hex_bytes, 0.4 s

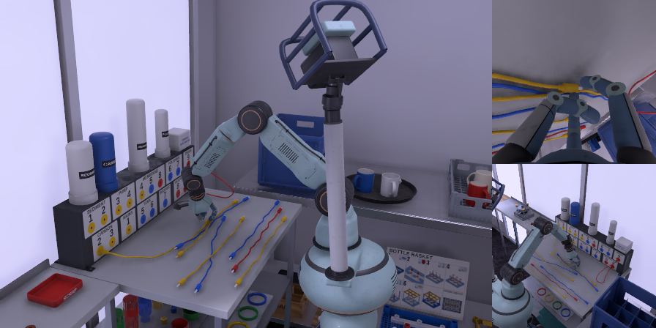R -145 870 1816, 16 88 44, 30 -47 83, 29, tips 0 28 103, 17 9 146, -17 10 147. Base. Camera 889, 1 33 94, 100 -2 0

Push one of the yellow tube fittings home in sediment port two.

8EE81C7DA800800800CC38008008008008008008077F1801800800800
